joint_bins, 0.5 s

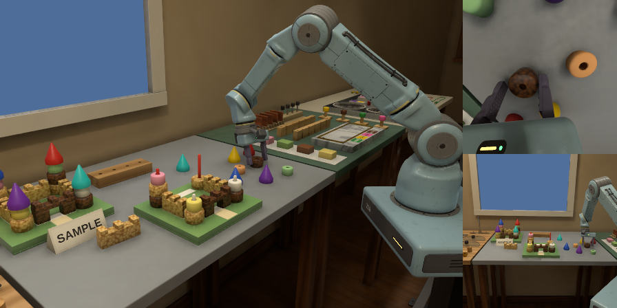R joints 17 46 -22 96 5 68 -17, 498 -243 24, -16 21 -96, 79 61 0, 56. Torso joints 508. Camera 609 892 439, -4 -94 -33, -100 4 1

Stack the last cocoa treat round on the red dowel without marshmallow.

129 129 128 128 129 127 127 135 128
